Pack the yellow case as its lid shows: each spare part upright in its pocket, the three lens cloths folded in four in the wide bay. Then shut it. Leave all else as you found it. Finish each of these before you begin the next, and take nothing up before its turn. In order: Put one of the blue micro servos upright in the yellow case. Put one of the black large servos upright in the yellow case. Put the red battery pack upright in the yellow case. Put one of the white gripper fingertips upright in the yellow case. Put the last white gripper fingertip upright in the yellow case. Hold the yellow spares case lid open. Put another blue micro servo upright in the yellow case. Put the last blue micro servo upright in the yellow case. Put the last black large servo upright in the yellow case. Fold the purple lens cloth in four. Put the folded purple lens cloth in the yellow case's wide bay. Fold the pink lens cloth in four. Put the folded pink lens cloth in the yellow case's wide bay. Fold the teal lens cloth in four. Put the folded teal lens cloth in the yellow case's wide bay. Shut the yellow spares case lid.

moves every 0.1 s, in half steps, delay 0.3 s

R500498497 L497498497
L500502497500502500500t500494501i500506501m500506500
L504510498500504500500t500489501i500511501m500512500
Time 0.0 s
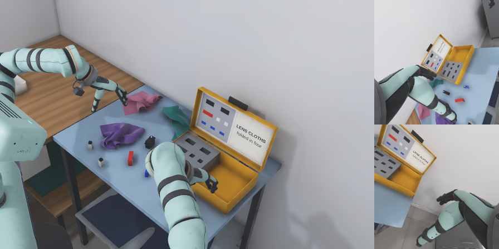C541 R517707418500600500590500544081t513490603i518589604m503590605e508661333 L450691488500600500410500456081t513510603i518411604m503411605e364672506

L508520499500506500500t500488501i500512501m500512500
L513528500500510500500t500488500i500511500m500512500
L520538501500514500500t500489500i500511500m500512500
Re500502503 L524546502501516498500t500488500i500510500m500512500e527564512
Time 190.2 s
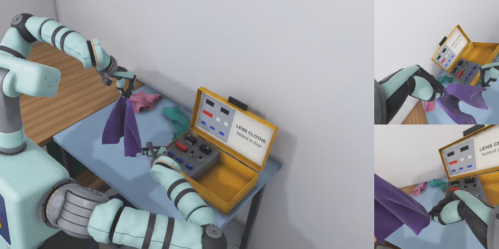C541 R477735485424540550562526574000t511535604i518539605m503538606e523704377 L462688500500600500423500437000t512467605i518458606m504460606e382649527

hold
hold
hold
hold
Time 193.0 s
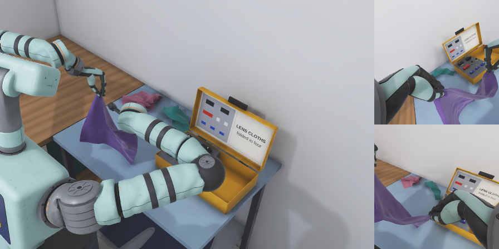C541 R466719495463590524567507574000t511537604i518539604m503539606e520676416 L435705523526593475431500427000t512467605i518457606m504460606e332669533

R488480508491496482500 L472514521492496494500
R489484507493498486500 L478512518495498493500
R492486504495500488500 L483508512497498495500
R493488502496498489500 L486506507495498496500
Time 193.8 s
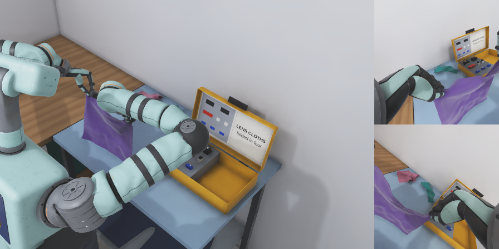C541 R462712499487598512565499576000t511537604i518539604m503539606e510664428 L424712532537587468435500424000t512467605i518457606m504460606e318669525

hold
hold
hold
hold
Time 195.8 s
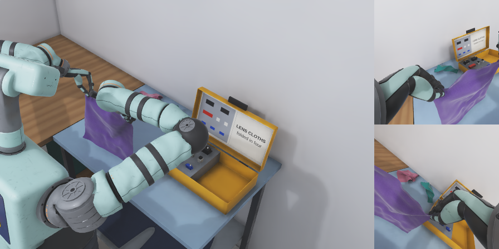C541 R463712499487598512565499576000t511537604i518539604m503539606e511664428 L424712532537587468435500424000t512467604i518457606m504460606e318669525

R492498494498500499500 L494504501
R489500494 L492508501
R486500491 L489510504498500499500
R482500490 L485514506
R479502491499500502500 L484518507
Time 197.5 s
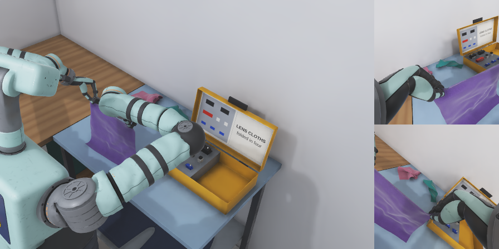C541 R463724506487599510565501576000t511537604i518540605m503539606e510673433 L425730543538586467435499424000t512467604i518457606m504460606e322677529

R523524522 L518522520
R522524521 L519522518
R522522521 L519522518
R525524520 L516520518
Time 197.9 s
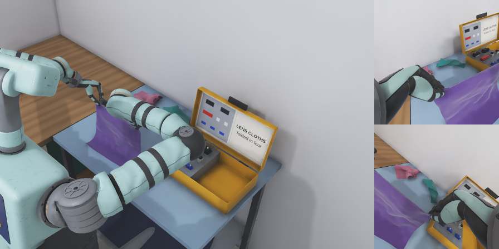C541 R469731512487599510565501576000t511537604i518540605m503539606e510679434 L430736549538586467435499424000t512467604i518457606m504460606e326682533

R525524520 L516520518
R522524521 L517522517
R522522521 L519524518
R522522521 L518522520
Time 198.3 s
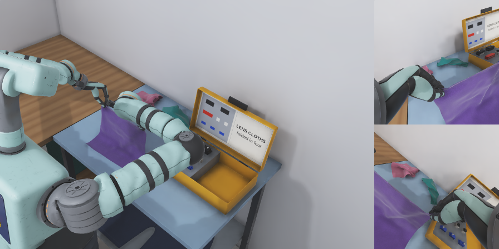C541 R473736517487599510565501576000t511537604i518540605m503539606e510684436 L433741553538586467435499424000t512467604i518457606m504460606e331686535

R520520519 L514518517
R519518515 L513516513
R515514513 L511512509
R514510509 L509508508
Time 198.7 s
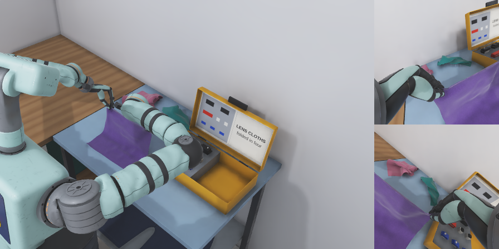C541 R478742522487599510565501576000t511537604i518540605m503539606e509689437 L437747558538586467435499424000t512467604i518457606m504460606e336691537

R511506506 L508506506
R507504504 L505504504
hold
hold
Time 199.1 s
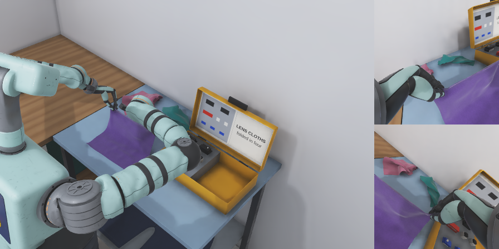C541 R480745525487599510565501576000t511537604i518540605m503539606e508691438 L440750560538586467435499424000t512467604i518457606m504460606e339693538

hold
hold
hold
R499498494 L498498496
R496498492501500498500 L496498492502502501500
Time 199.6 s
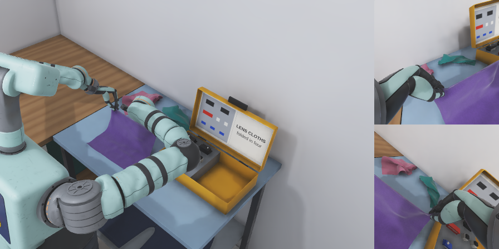C541 R481746526487599511565500576000t511537604i518540605m503539606e508692438 L440751561538586467435500424000t512467604i518457606m504460606e339694538

R493500489 L493498486505506504500
R491502485503500500500 L490500484505510504500
R488504483504500498500 L488500483505510504500
R485504480503502497500 L488502480506512505500
R483506476503502497500 L483504476508516506500
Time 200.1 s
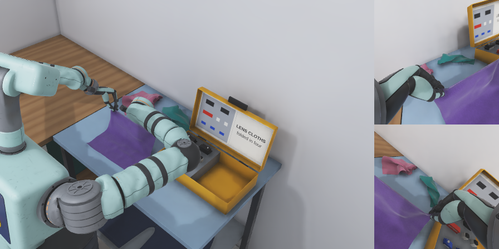C541 R479747524488599511565499576000t511537604i518540605m503539606e508692437 L439751559535588468433500426000t512467604i518457606m504460606e338693538

R480508474505500497500 L480504474509516508500
R480508474505500497500 L482504472509516508500
R480508474504502495500 L483506470509518508500
R482508475504502495500 L483506473509518508500
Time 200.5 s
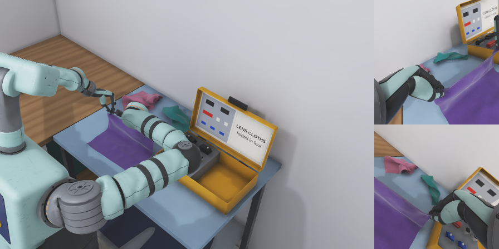C541 R476748520490598515566496575000t511537604i518540605m503539606e509694436 L436753555529591469425501433000t512467605i518457606m504460606e336692537

R483510476504500498500 L483506476509518508500
R485514477504500498500e501508498 L486508476509518508500e500494500
R488514477503502497500 L488510477509518505500e500494500
R488514477503502497500 L487510479509518505500
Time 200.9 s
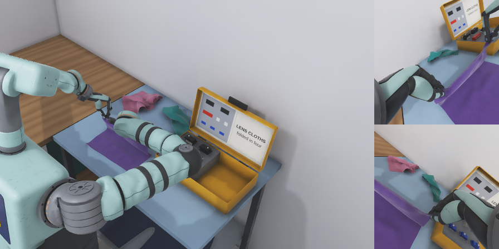C541 R471751515493598519566491575000t511537604i518540605m503539606e510696435 L431755550519594473417501445000t512467605i518457606m504460606e334691537

R487514479504500495500 L485508477509518505500
R487514479504500495500 L486510476509518505500
R487514479504500498500 L487510479509518505500
R487516479504502498500 L487510479511518506500
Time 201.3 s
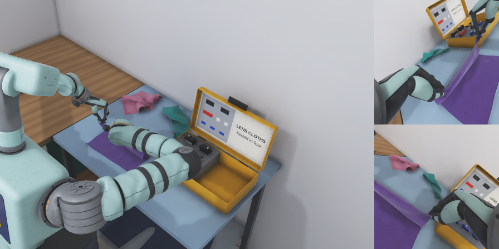C541 R469755511495598521567487574000t511537604i518539605m503539606e509698435 L428757546513596477411501455000t512467605i518457606m504460606e333690536

R488516480504502495500 L487510479511518506500
R490516481504500495500 L487512479510518503500
R491518482504500495500 L487514479512518502500
R491518485504502495500 L488514480513516503500
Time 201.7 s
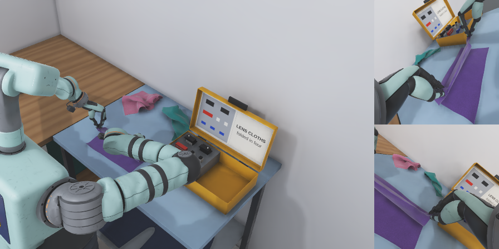C541 R466759507498597524567483573000t511537604i518539605m503539606e509702435 L425760542507598483405501468000t512467605i518457606m504460606e332691536

R491518485504502495500 L488512480513516503500
R494516485505500497500 L488512483510516503500
R494514485504500498500e497512500 L490510484510514503500
R495512488503502497500 L491508485509510502500
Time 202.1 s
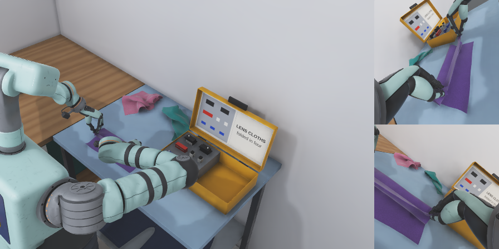C541 R464763505501596527567479572000t511537604i518539605m503539606e507707435 L423764538503600491402501480000t512467605i518457606m504460606e331692535

R496508492 L492506488507508501500
R498506493503500497500 L494504492504508501500
R501504493 L495502493503506503500
R502500494
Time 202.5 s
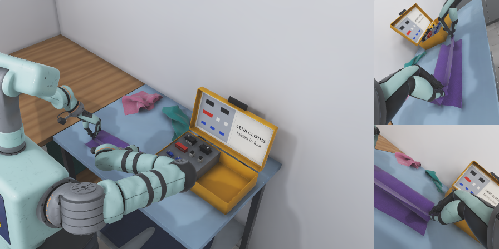C541 R462767502503595530567476571000t511537604i518539605m503539606e506710435 L421767535501600498401501489000t513467605i518456606m504460606e330693535

hold
hold
R501500496 L498500496
R498502493e498516493 L496504492
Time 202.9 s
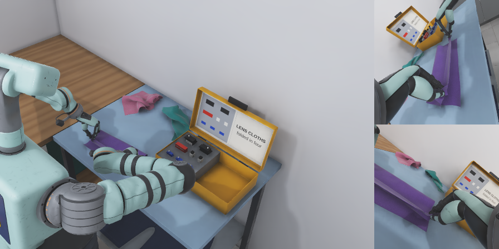C541 R462768502504595531566474570000t511537604i518539605m503539606e506711435 L420767534500600499400500492000t513467605i518456606m504460606e330693535

R496504492e498526490 L495506488
R496504492e498524490 L493508486
R495506491 L493508486502500501500
R495506491 L493508486
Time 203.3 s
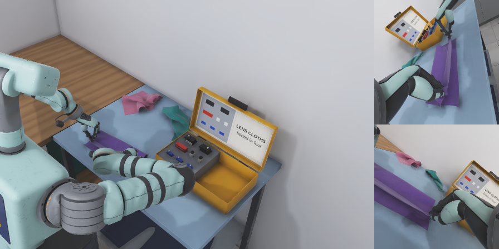C541 R461769501504595531566474570000t511537604i518539605m503539606e506714434 L419769533500600499400500492000t513467605i518456606m504460606e330694535

R498510493 L498512490
R501512498 L503514497
R503510500 L506510499
R504506498 L504506498
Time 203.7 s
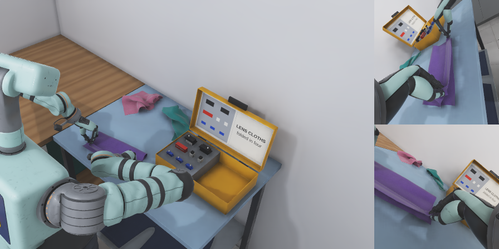C541 R460771500504595531566474570000t511537604i518539605m503539606e505717433 L418771531500600500400500492000t513467605i518457606m504460606e329696535

R503502497 L501502498
hold
hold
R501498498
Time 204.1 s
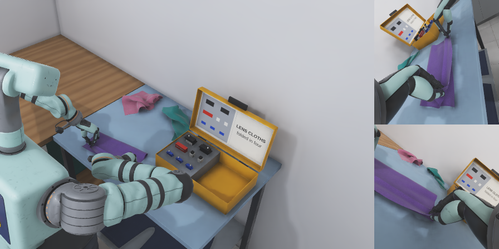C541 R460773500504595531566474570000t511537604i518539605m503539606e505718433 L419773532500600500400500492000t513467605i518457606m504460606e330697535

hold
Ri497483491m502490494 Li497520490m500509494
Rt504516493i499491495m501496496 Lt502482492i498512495m500502497
Rt502498499i500508501m500509499 Lt501500498i499496499m499489500
Rt502485501i500513501m500517500 Lt500513500i500486499m499485500
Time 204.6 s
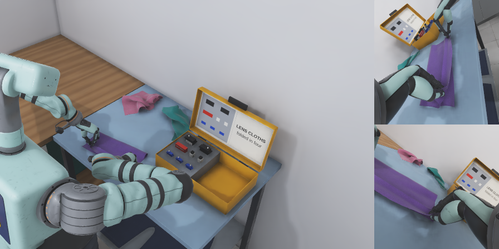C541 R460773500504595531566474570000t511537604i518539605m503539606e505718433 L419774532500600500400500492000t513467605i518457606m504460605e330697535

Rt502482501i500517500m500515500 Lt500516500i502484499m499482500
Rt502484501i499515500m501512500 Lt500514501i501486500m500488500
Rt500493500i500508500m501505500 Lt500506500i500494500m500494500
Rt500498500i500502500 Li500499500
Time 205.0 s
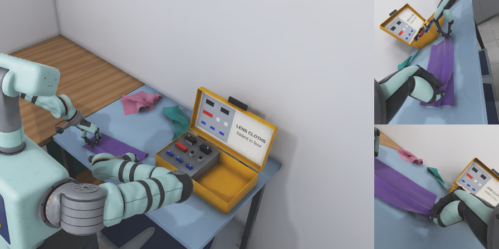C541 R461773500504595531566474570013t513527604i518551605m503553606e505718433 L419774532500600500400500492018t513476604i517445605m503446605e330697535

hold
Rt500501500
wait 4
R498490496497498500500t500494500i500506500m500506500 L500494497
R498482493496496502500t500493500i500507500m500507500 L500492497
R496474492496492505500 L498490496
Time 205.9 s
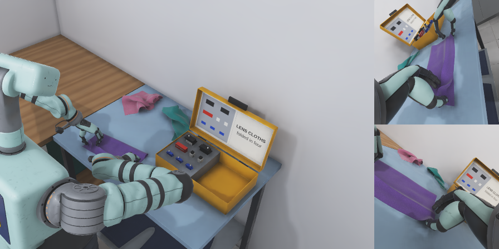C541 R461773500504595531566474570025t513521604i518558605m504558606e505718433 L419774532500600500400500492029t513482604i518440605m503440605e330697535

R495470491493490505500 L498486496
R495466491493486505500t500498500e517460498 L497484497
R494468495492482504500 L497482497
R495476503493478502500 L497478497501502498500
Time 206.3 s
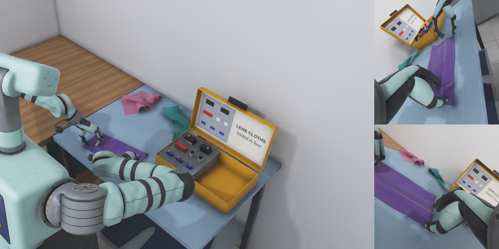C541 R460768499500596527563479575038t513514604i518565605m504565606e507714432 L419772531500600500400500492029t513482604i518440605m503440605e330696535

R494482511494474501500 L498476499
R494484513493472499500 L497478500500500500500
R494486513493472499500 L496478502
R494486513496472499500 L496478505
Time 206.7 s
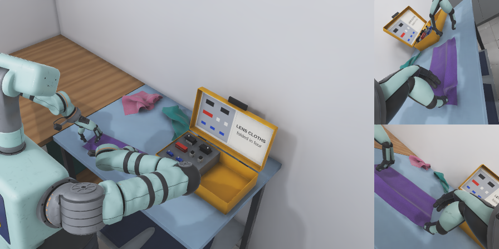C541 R458764499495597522552484584039t513513604i518565605m504565606e510706432 L418769532500600500400500493029t513482604i518440605m503440605e328693534

R494488513496472499500 L495480506
R494488513494472498500e501468506 L495482509497498500500
R493486515494472498500e499466507 L495484512
R493486515493472499500e499470507 L494484513
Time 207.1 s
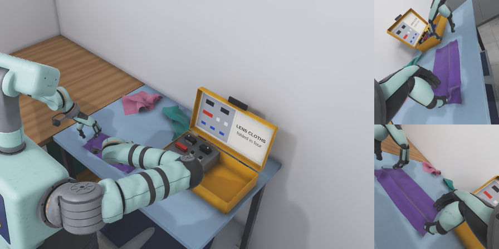C541 R457762503492598516533487594039t513513604i518565605m504565606e511700432 L417764533500600500400500493029t513482604i518440605m503440605e327690534

R494488513493472499500e498472509 L494484513498498499500
R494488513494472501500e495472509 L496484515
R494488513496472499500 L496484515497498500500
R493486512496472499500 L494486513
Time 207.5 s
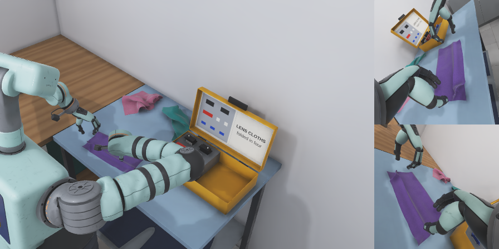C541 R455760506491599509511492599039t513513604i518565605m504565606e511693434 L416761536500600499400500492029t513482604i518440605m503440605e326687533

R491488514493472499500 L493486515
R493488515494472498500 L494484516498498499500
R493488515497472497500 L496486515
R491492514498474499500 L496486515
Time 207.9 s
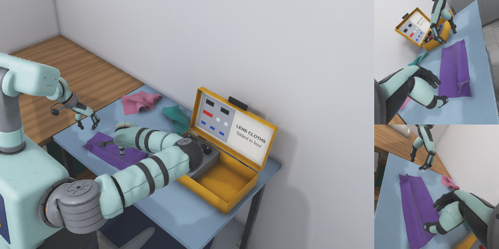C541 R454758510491600502490497599039t513513604i518565605m504565606e509686437 L415759540500600497400500490029t513482604i518440605m503440605e325685532

R491498514500472497500 L496484515497498500500
R490500515503472497500 L496484515
R489498514504472498500 L496486515
R489500514503472497500 L496488515500498500500
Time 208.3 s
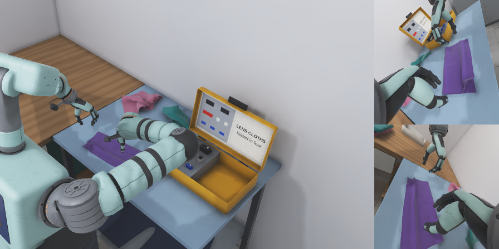C541 R452756514493600498466500594039t513513604i518565605m504565606e505682441 L414756544501600495401500489029t513482604i518440605m503440605e324683532

R489500514503472497500 L494488516
R489500514503470497500 L494486516497498500500
R491500514503470497500 L497486516497496500500
R491502514503472497500 L497488516
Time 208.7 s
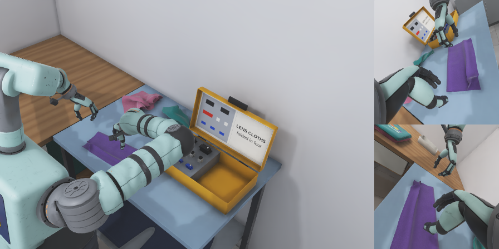C541 R449757518496600498447499585039t513513604i518565605m504565606e503685444 L413754548501600494401500488029t513482604i518440605m503440605e323683531

R491502514503472497500 L496488515500498500500
R490500512503474497500 L496488515
R491498511503478497500 L497490513498498499500
R494498508503482500500 L497490510
